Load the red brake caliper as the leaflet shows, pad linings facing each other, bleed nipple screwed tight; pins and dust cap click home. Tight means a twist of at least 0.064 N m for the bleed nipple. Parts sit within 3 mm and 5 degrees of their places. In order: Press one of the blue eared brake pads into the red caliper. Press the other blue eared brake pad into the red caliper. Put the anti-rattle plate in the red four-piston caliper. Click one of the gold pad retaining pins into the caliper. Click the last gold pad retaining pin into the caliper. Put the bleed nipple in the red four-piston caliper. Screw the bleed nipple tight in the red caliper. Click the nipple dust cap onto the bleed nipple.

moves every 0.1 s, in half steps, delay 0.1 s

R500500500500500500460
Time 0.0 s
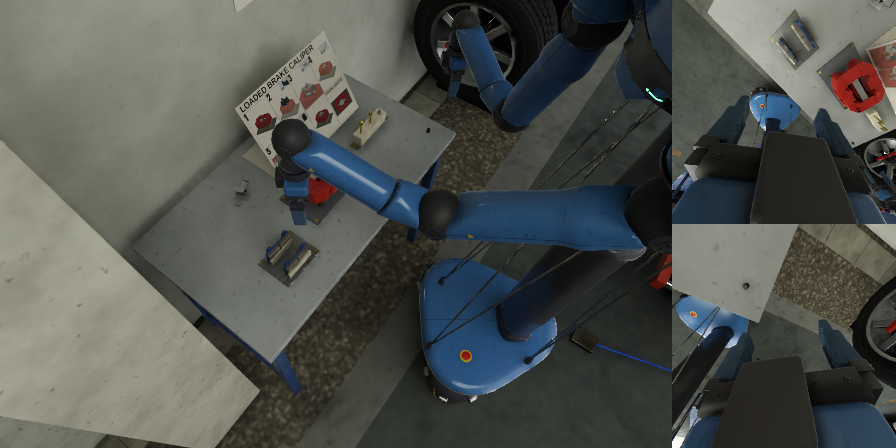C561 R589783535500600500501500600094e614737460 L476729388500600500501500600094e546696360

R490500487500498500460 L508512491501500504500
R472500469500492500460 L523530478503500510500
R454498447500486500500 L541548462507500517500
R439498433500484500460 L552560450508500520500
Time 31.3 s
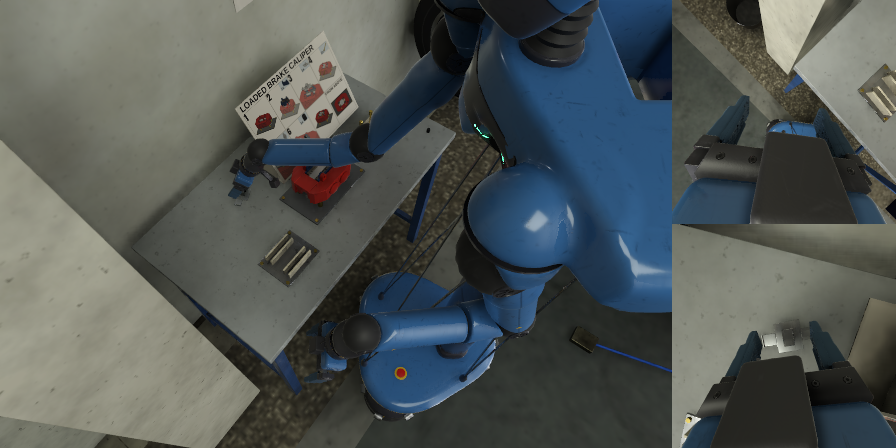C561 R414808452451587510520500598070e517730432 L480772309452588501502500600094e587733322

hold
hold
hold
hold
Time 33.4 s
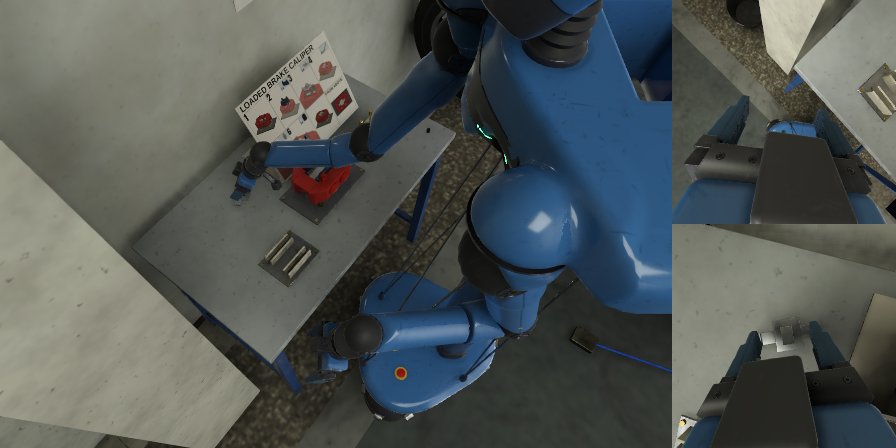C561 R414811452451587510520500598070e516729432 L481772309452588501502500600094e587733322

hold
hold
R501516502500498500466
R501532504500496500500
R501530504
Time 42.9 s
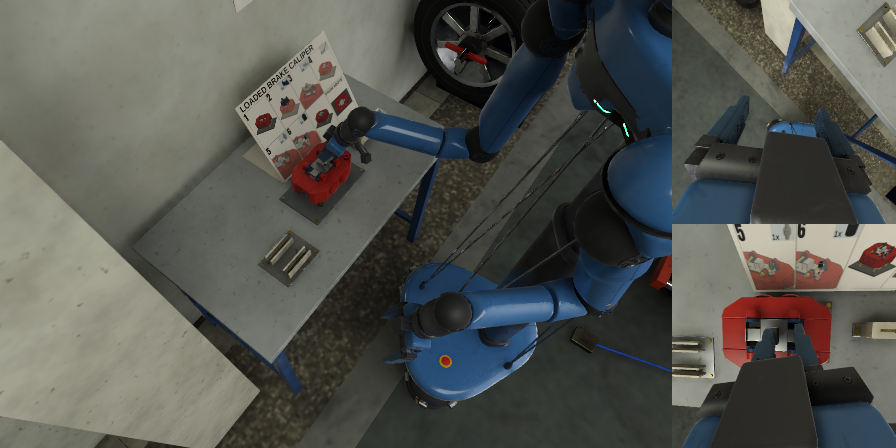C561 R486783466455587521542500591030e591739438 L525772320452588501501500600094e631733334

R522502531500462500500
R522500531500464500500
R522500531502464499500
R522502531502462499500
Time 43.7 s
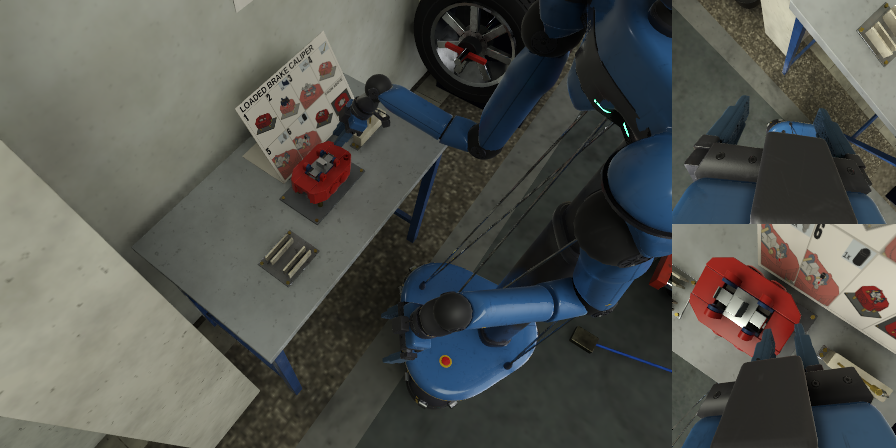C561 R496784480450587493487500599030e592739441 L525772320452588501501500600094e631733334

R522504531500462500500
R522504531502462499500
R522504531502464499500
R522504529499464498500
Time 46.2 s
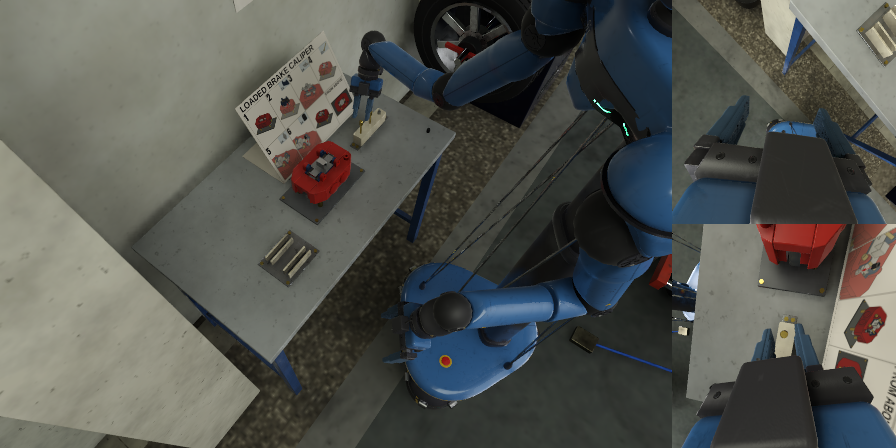C561 R514791506485587452405500531030e572727472 L525772320452588501501500600094e631733334

R503530501
R503530501
R501520502
hold
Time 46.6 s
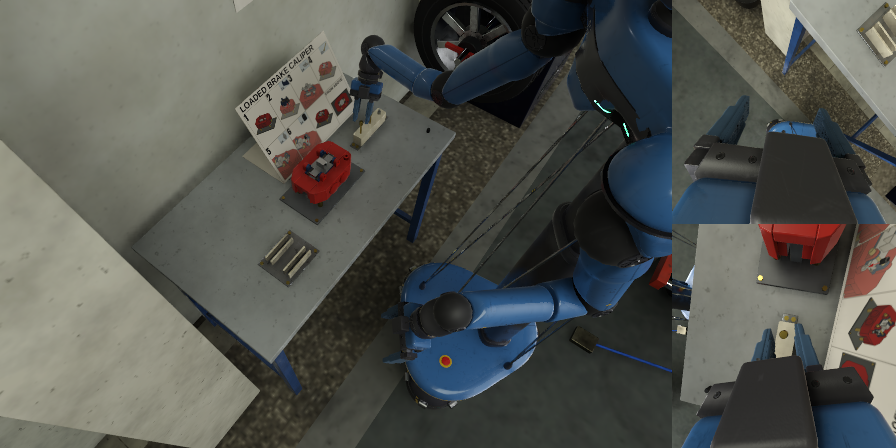C561 R515795506486586452404500530030e571726473 L525772320452588501501500600094e631733334

R502502499
hold
R500500500500500500476
hold
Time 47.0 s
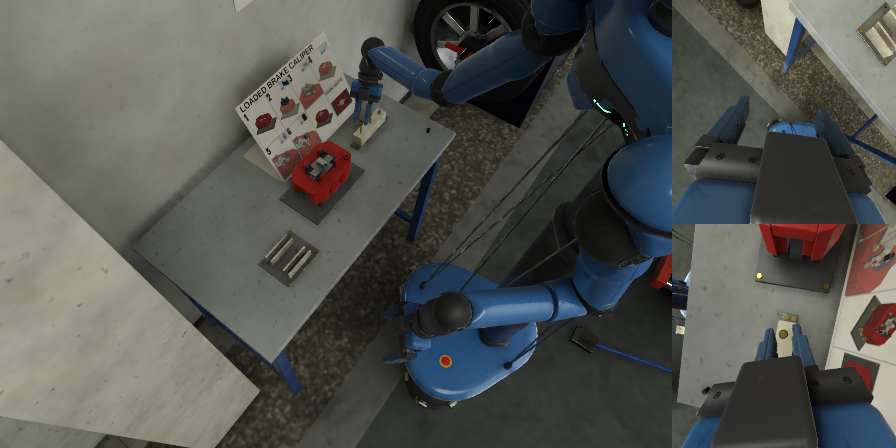C561 R515797507485587452404500530024e571726473 L525772320452588501501500600094e631733334

hold
hold
hold
hold
R500476500
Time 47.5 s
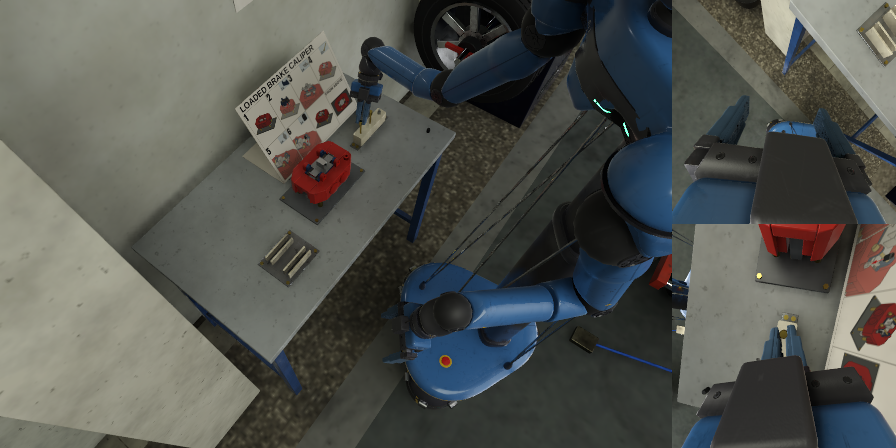C561 R515797507486587452404501530011e570726474 L525772320452588501501500600094e631733334

R499452498
R501436496503500501500
R499432490505498503500
R496448468514490504500
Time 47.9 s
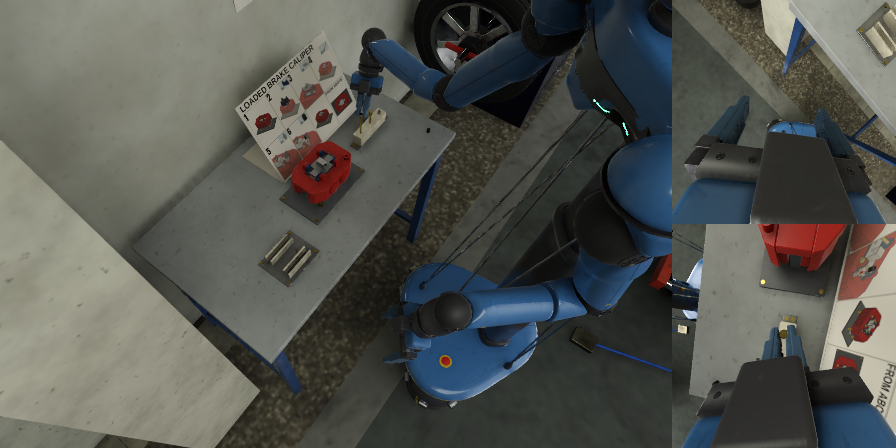C561 R515786506485587454405499530011e572727471 L525772320452588501501500600094e631733334

R493468444523484507500
R491478432528482510500
R493480431530480509500
R494484435530480509500
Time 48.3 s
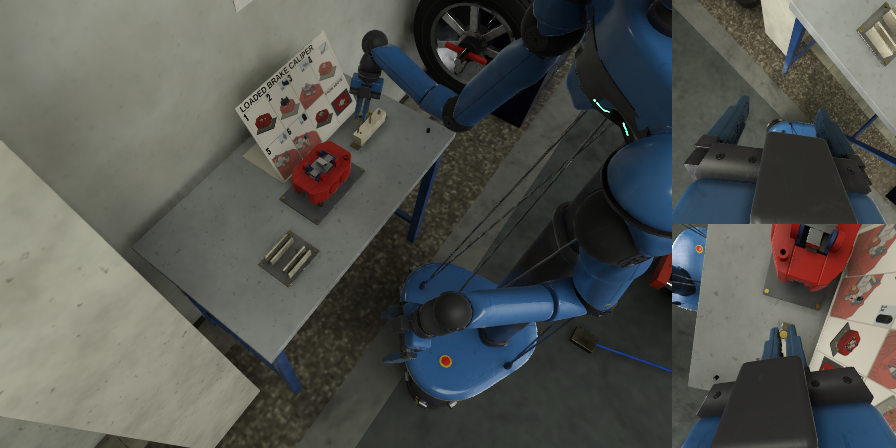C561 R513779495484594469402489517011e578733459 L525772320452588501501500600094e631733334

R495486437530480509500
R495486437530482509500
R496488439530482509500
R496490440530480509500
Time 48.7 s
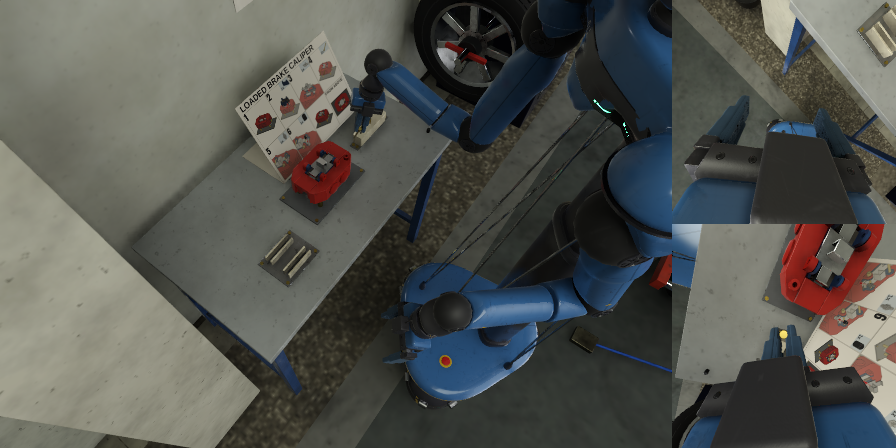C561 R512776480480597489402480499011e587738445 L525772320452588501501500600094e631733334

R496490440530480509500
R497490442530482509500
R497492444529482512500
R497494444529482512500
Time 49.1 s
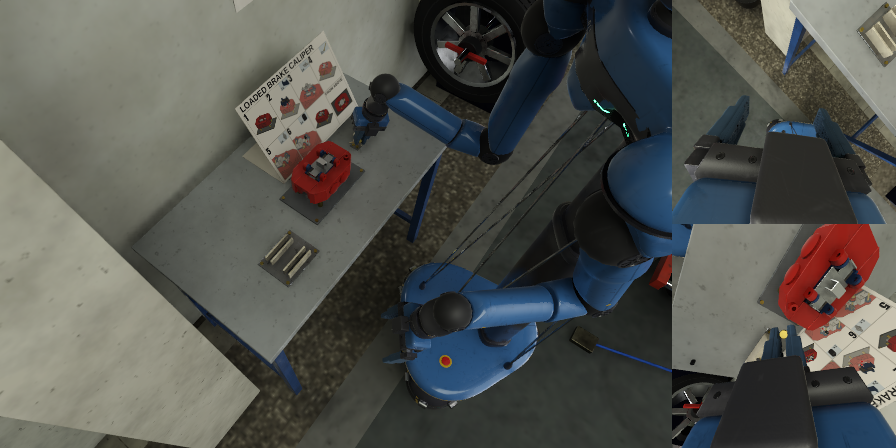C561 R512773468473596509405475480011e598739436 L525772320452588501501500600094e631733334

R498496446530480509500
R497498449530480509500
R497500449530482509500
R497504449530482509500
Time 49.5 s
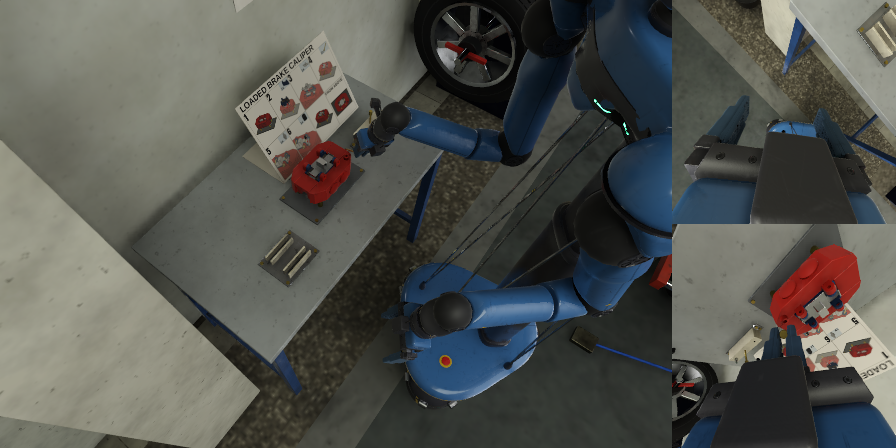C561 R511773456463589526411475461011e609739435 L525772320452588501501500600094e631733334

R495508451530480509500
R496514453530480509500
R496518453530482509500
R494522454530482509500
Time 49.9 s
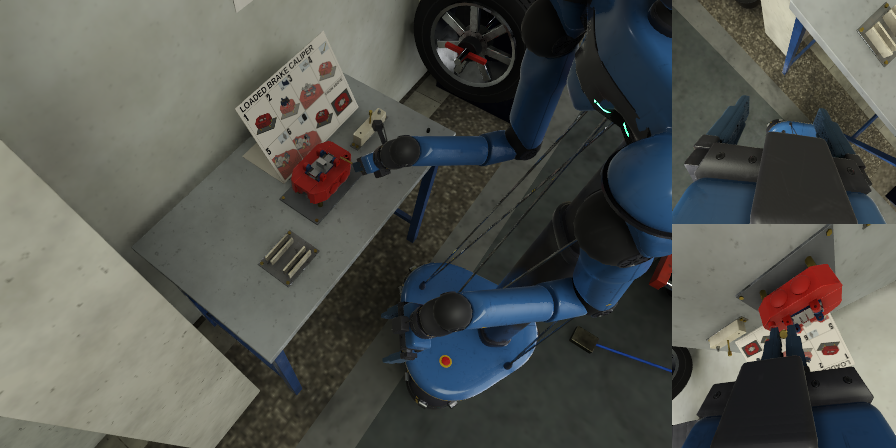C561 R510775445452578540420480443011e616738439 L525772320452588501501500600094e631733334

R493524456530480509500
R494528460530480509500
R494534462530482509500
R494540466530482509500
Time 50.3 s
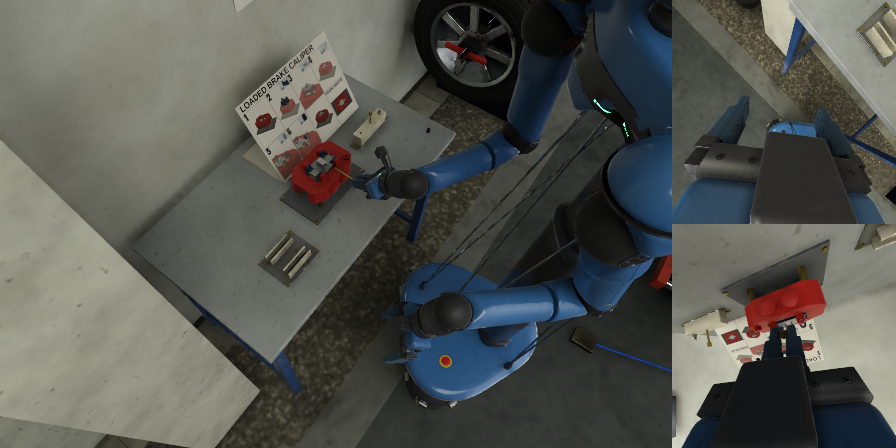C561 R509781436440563550430490429011e615738443 L525772320452588501501500600094e631733334

R492542473528482508500
R486532490518488505500
R481518506509494503500
R486508509
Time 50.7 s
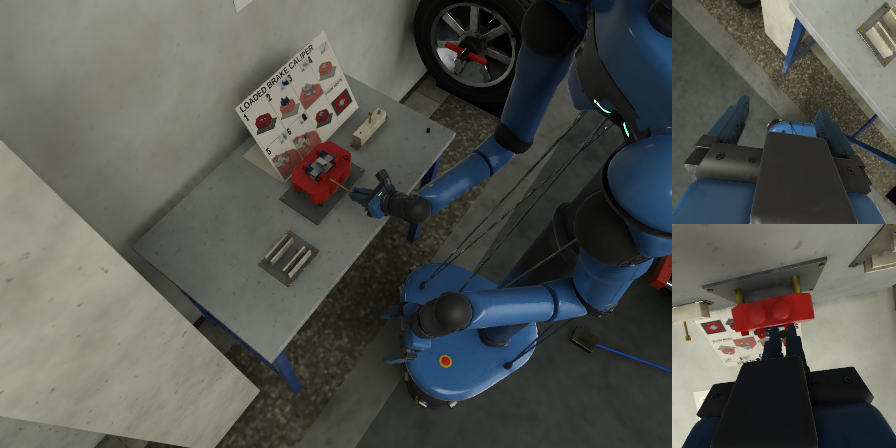C561 R506788431432551553439500421011e611738443 L525772320452588501501500600094e631733334

hold
hold
hold
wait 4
R495500504500498500500
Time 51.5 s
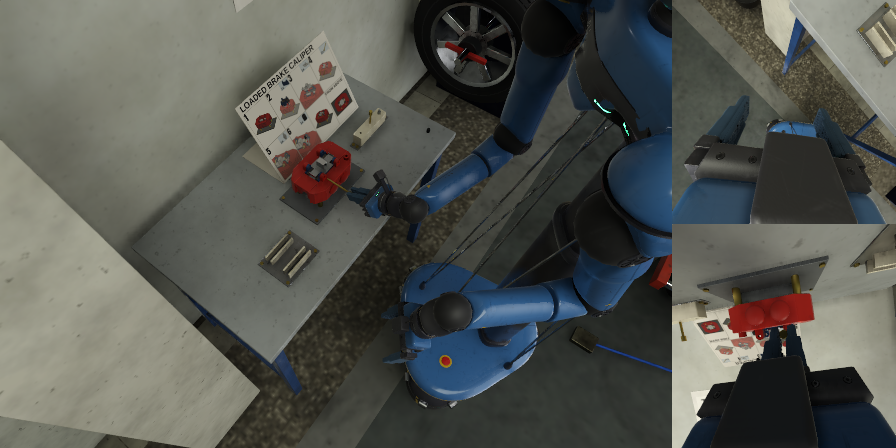C561 R505789432431550553439500421011e611738443 L525772320452588501501500600094e631733334

R490500507501498502500
R490500509
R490498507
R490498507
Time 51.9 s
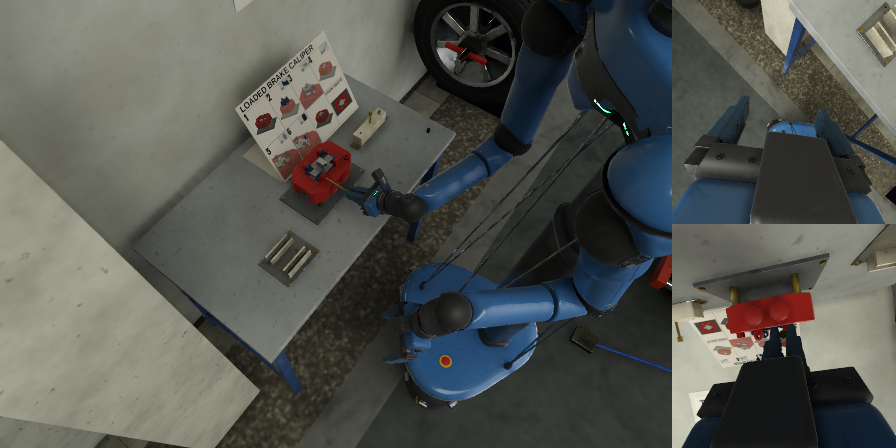C561 R504789434430549552440500420011e611738442 L525772320452588501501500600094e631733334

R492498507
hold
R498500501
R500500500
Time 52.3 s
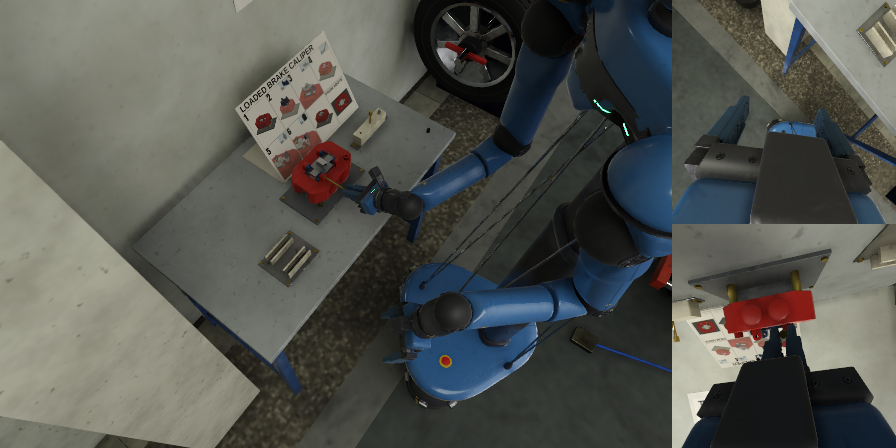C561 R502789435430549552440500420011e610738441 L525772320452588501501500600094e631733334

hold
R499498503
R488500510
R478500517
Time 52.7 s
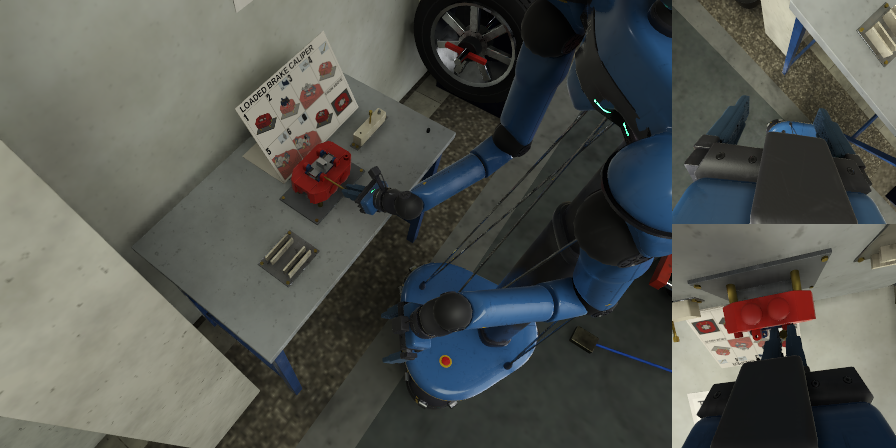C561 R501789435430549552440500420011e610738441 L525772320452588501501500600094e631733334

R473500521
R471498522
R471498522
R471498522
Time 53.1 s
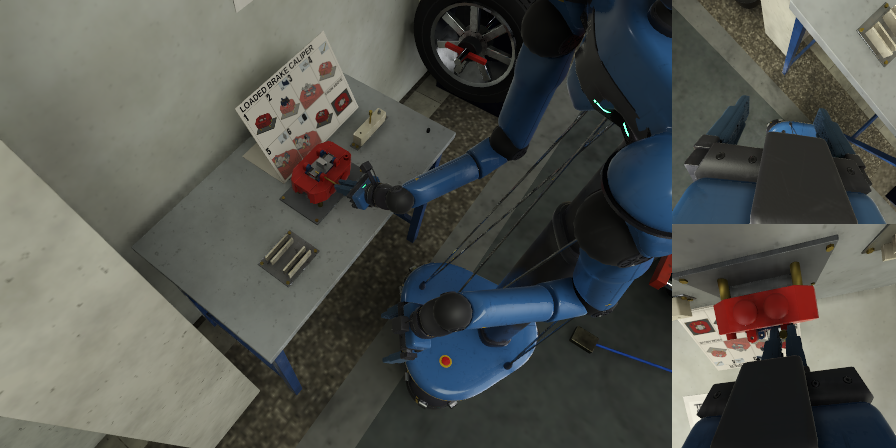C561 R496789440431550552440500420011e608739439 L525772320452588501501500600094e631733334

R473498521
R471498522
R471500522
R471502522
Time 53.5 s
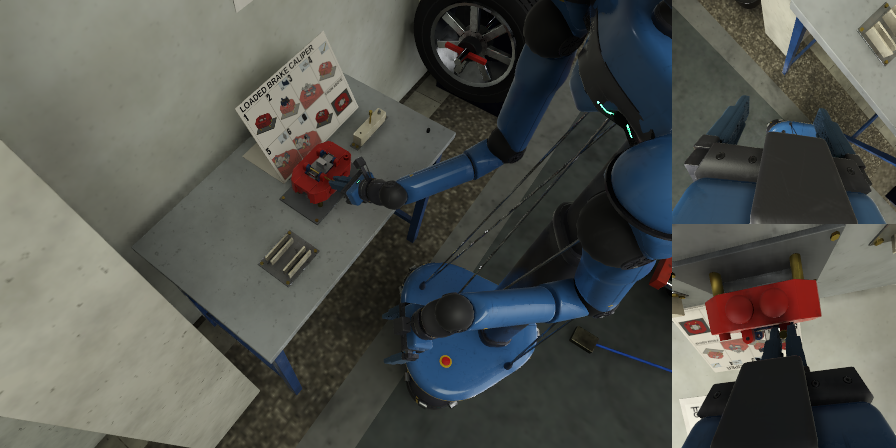C561 R492789443431550552440500420011e605739437 L525772320452588501501500600094e631733334

R473500521
R475498520
R474498518
R476500518
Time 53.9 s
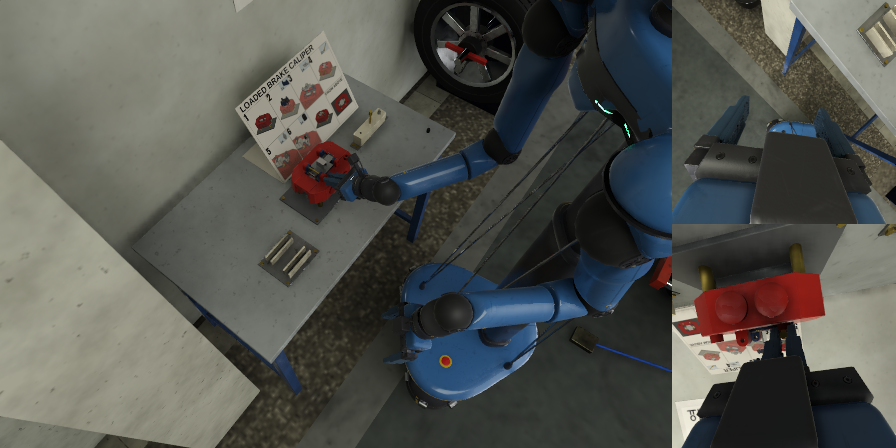C561 R487789446431550552440500420011e603739437 L525772320452588501501500600094e631733334

R481500514
hold
hold
hold
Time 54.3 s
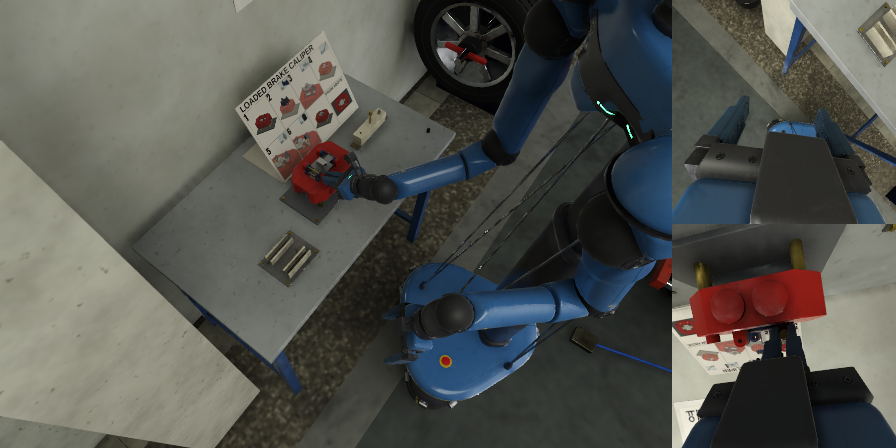C561 R486789447431550552440500420011e601739436 L525772320452588501501500600094e631733334

R495500504
R502500499501500502513
R503500497
hold
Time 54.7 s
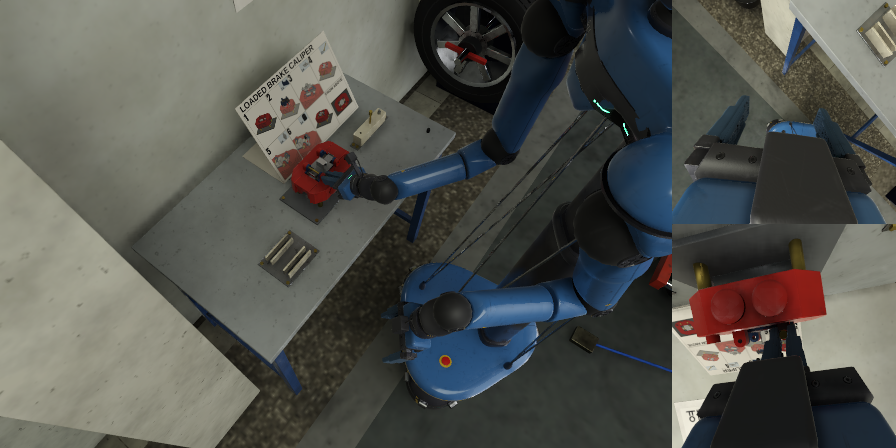C561 R486789447430550552440499420011e602739436 L525772320452588501501500600094e631733334

hold
hold
hold
hold
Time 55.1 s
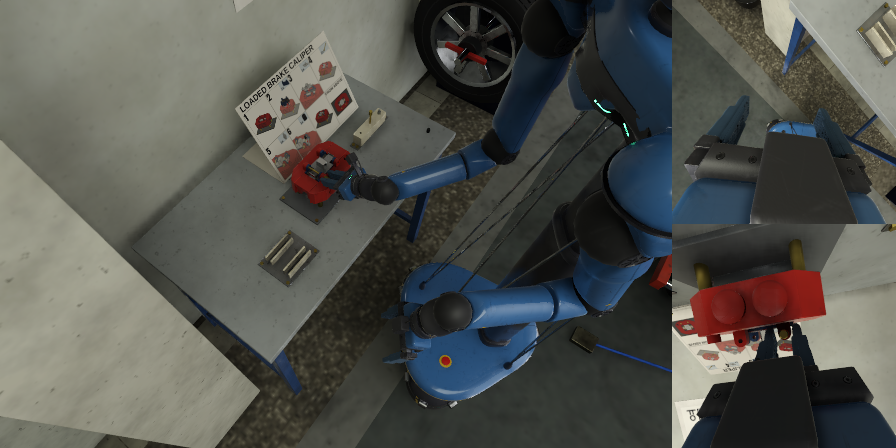C561 R487789446430549552440500420024e602739436 L525772320452588501501500600094e631733334

hold
R511478495497502499500
R521460493495504497506
R525470513484510497500
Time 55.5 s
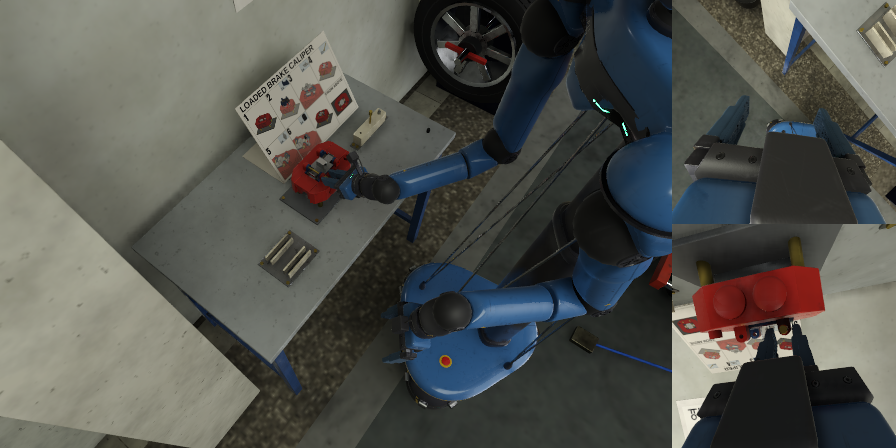C561 R488786446431551552439499421024e603739437 L525772320452588501501500600094e631733334

R524488537475516493500
R523498547470518491500
R522500550470518491500
R522500552470518491500
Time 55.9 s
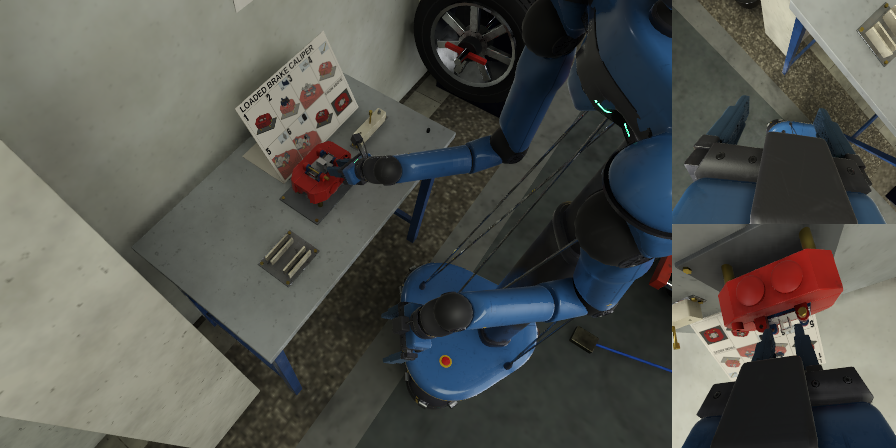C561 R493783453440564548430488429030e607739437 L525772320452588501501500600094e631733334

R524500549469518489500
R524500549469520489500
R524498549470520491500
R524498549470518491500
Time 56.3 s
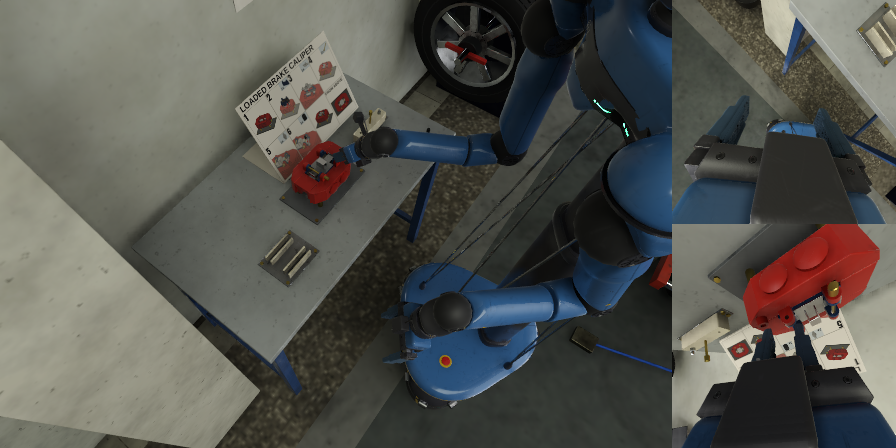C561 R498784465452579539420479444030e606739435 L525772320452588501501500600094e631733334

R524500549470518491500
R524502551470520491500
R524502551470520491500
R524504549469518489500
